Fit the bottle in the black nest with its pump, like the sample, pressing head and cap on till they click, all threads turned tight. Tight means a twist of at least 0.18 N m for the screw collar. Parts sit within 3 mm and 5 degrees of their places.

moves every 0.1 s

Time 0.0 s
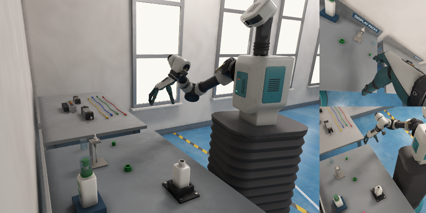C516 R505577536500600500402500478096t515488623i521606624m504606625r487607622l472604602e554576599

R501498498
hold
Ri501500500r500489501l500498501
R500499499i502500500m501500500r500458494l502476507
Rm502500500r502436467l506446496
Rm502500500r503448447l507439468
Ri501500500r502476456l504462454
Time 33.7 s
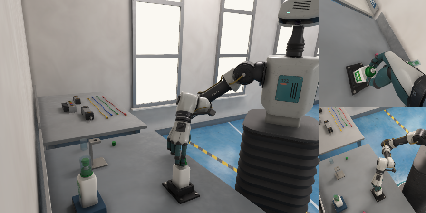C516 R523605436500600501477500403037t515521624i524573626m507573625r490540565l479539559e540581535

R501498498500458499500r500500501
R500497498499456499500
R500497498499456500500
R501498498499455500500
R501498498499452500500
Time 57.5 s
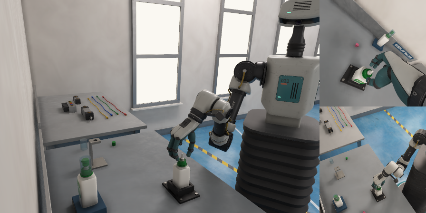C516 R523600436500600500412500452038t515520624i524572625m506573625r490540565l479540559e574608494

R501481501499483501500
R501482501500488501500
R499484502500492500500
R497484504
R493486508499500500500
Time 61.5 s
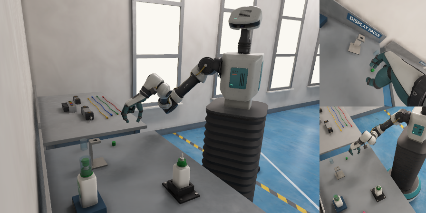C516 R467595517496600499402496481038t515520624i524572625m506573625r490540566l478539559e515592585

B490488500
B493491499
hold
hold
hold
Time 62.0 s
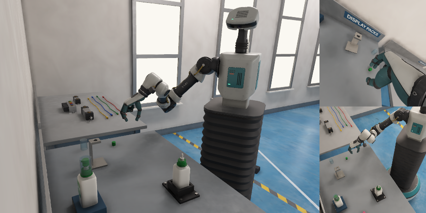C516 R465595520496600499402496481038t515520624i524572625m506573625r490540566l478539559e513592589

hold
hold
hold
hold
hold
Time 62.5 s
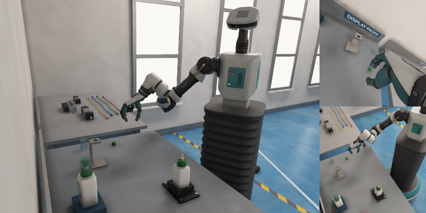C516 R465595520496600499402496481038t515520624i524572625m506573625r490540566l478539559e513591589

hold
R501498499m500499500
R498498501t500504499i500499500m500498499
R494499503500499500500t501516497i499493499m500492498r500500498l501501498
R486507507t500507499i500498500m500496499r500500499l501500500
R479518511500498500500t501516496i499492498m500492498r500500498l500500498
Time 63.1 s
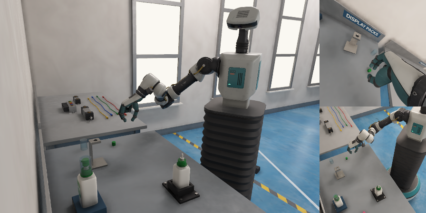C516 R461598522496600499402496480022t516530622i523568625m506568624r490540565l479539559e510587595

R474528514500497500500t499491502i501504501m500504501r500500501l500500501
R472532515500496500500l500500501
R472535514500497501500m500506502
R472536514500497501500t500495501
R474536513500497501500
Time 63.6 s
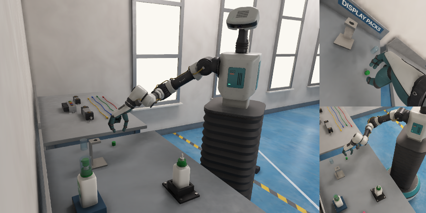C516 R446616529497600499404497474035t515522624i524572625m506572625r490540566l479539559e507578608

R477531512500497501500
R483524509
R490515505499498500500
R496506502
hold
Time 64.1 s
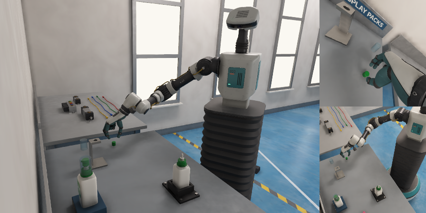C516 R439625532497600498405496471035t515522625i524572625m506572625r490540566l479539559e509580608

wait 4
R500498499
hold
hold
hold
R501503500
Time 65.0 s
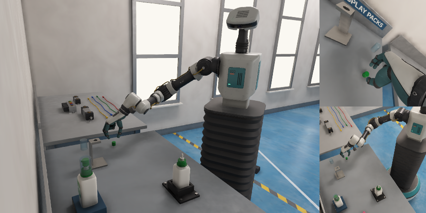C516 R439625531497600498404496471035t515522625i524572625m506572625r490540566l479539559e509580608

R502508500
R502516500
R501520499
R501518500
R501513500
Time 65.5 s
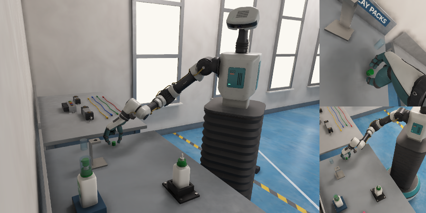C516 R439634532497600498404496471035t515522625i524572625m506572625r490540566l479539559e513586605

R501506500
hold
hold
Rt500507500i500494500m500494500
Rt500504500i500497500m500498500
Rt501511498i499495499m500495499r500500499l500500499
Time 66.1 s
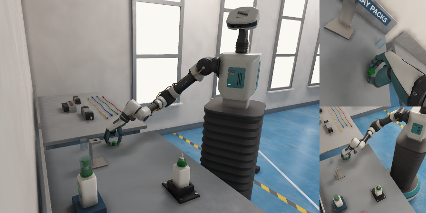C516 R439635532497600498404496471027t515526625i524568625m506568625r490540566l479539559e514587605

Rt500505500i500495500m500495500r500500501l500500501
Rr500500501
Rt500501500m500496500r500500501l500500501
Rt500503500i500495500m500496500
Rt501508498i499496499m500496499r500500498l500500499
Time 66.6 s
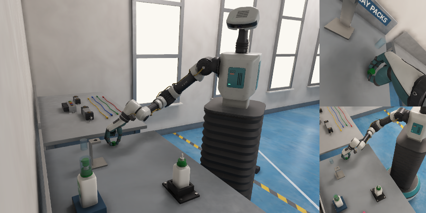C516 R439635532497600498404496471017t515531624i524563625m506563625r490540567l478539560e514587605

Rt501515496i498493498m499493497r500500497l501500497
Rt501515495
Ri499493498m500492497r500500497l501501497
Rm500492497r500500497l501501497
Rr500500497
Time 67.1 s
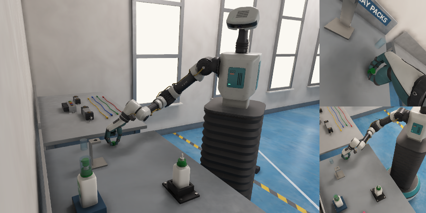C516 R439635532497600498404496471012t516534624i523561625m506562625r490540562l479540556e514587605

Rr500500497l500500498
hold
Rr500501497l500500498
R501495500
R501489500
R504484496501498500500t500513496r499501498l500501498
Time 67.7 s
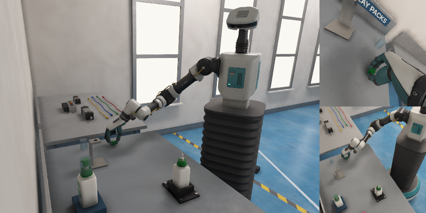C516 R439633532496600498404496471012t516534624i524561625m506561625r490541558l479540553e513586605

R508483491501495500500
R516480481500491500500
R524478470500486500500t500514496r500502499l500501499
R531477461500483500500
R533478459500482500500
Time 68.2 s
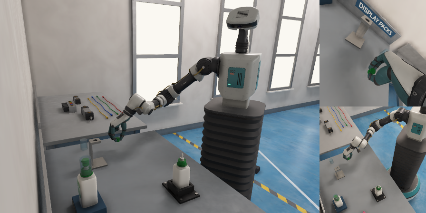C516 R448624521496600498411496454012t515534624i523560625m506562625r490543556l478542551e513587602

R534478457500482500500t501515495i499493498m500491497
R533479458500482500500t501516494m500491496
R534479457499481500500
R534480457500481500500
R535480457500482500500t501517494i499492497
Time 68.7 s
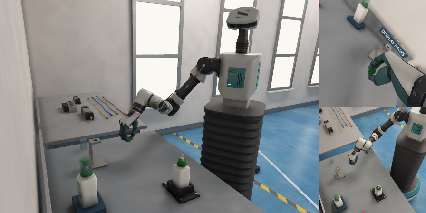C516 R466614500497600497431496428012t515534624i524560625m506561625r490543556l478542551e520598584

R534481457500482499500m499490496
R534481458500482499500i498492497
R534481458500482500500t502518493
R534481458499482500500
R535481457499481500500m500490495
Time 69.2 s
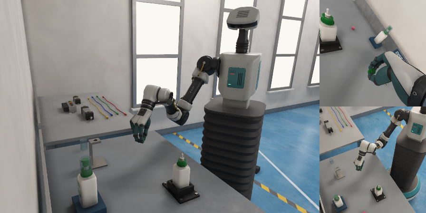C516 R484605479498600496457496410011t515534623i523560625m505561625r490543556l478542551e531602557

R535481458500481500500
R535481458500482500500i499491497
R534482458500482500500
R534482459500482500500
R535482459500482500500t501519493m500489496
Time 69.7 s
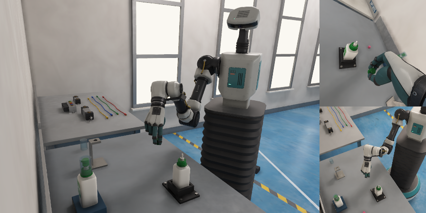C516 R502597458500600496488496401011t515534623i524560625m505561625r490543556l478542551e543596533

R536482458499482500500
R534483458499482500500
R533484460500483500500
R528487466500486500500
R520492476499490500500
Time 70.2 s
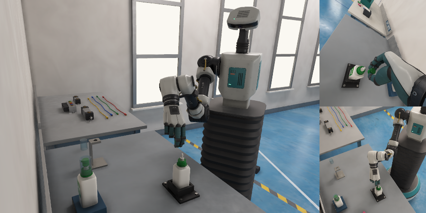C516 R518590440501600497516497401011t515534623i524560625m505561625r490543556l478542551e552583517

R512496487499494500500
hold
R502498500
hold
hold
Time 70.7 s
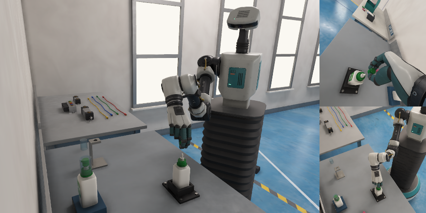C516 R522588435501600496523496403011t515534623i524560625m505561625r490543556l478542551e553581515

hold
hold
hold
R502499501
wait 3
R503506502t502523491i498489496m500486493
R504513504t503524491
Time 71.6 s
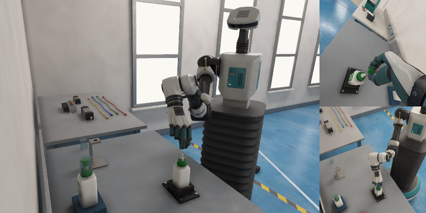C516 R522589435501600496523496403011t515534623i524560625m505561625r490543556l478542551e553582515

R504518504t503525490i497488496m500485493
R503518503
R502516501t502524491m499486494
R502513501t502522492i498489496m499487494
Rt502520493i499490497m500488495
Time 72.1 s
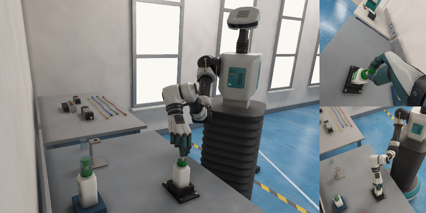C516 R523597436501600495523495403010t515534624i523559625m505561625r490543556l478542551e555586518

Rt502518494i499492497m501489495
R501506500t501517494m500490496
Rt501516494i498493497m500491496
Rt501516495i498494498
R502503501t502521492i498492497m500489495
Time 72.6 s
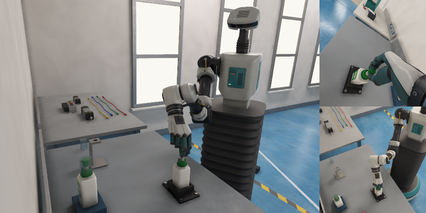C516 R523598436501600495523495403011t514534624i523559625m506561624r490543556l478542551e555586518

R502499501t503525490i498490496m499487494
R502497501t501513496i499495498m499493497
Rt500499500i500499500m500499500
Rt500497500i500502500m501502500
Rt500496500i500504500m501504500
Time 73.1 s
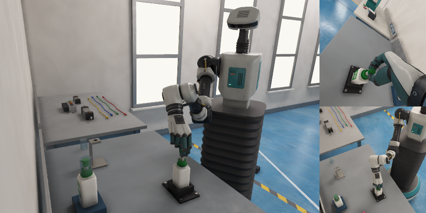C516 R523597436501600496523496403014t514532624i524560625m506562625r490543556l478542551e555586518

Rt500492500i500510500m500509500r500499502l500499501
Rt501491500i500511500m500510500r500497503l501497503
R501498500t501494500i500507500m500506500r500498506l500499504
Rr500499504l500499503
R501494500t500491501i500508501m500508501l501500506
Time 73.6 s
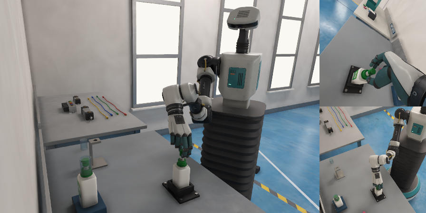C516 R523597437501600496523496403033t515523624i523571625m507572625r490541561l478540554e555586518

R501487500501500500500r500500502
R499482504502500501500t500493500r500500502
R495482511503500501500m500502500r500500502
R492486517i500501500r500500502
R491492518502500500500r500500502
